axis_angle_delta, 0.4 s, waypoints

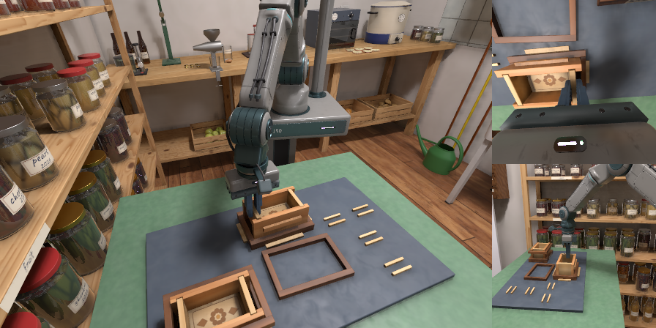R 609 -190 83, 0 0 -100, 30 -95 0, 9. Base. Camera 1031 -204 516, -82 1 -57, 4 100 -5

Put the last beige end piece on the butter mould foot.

position: 0.0 0.0 -0.8; rotation: -0.10 -0.11 0.99 0.7; gripper: 0.0
base: 0.0 0.0 0.0
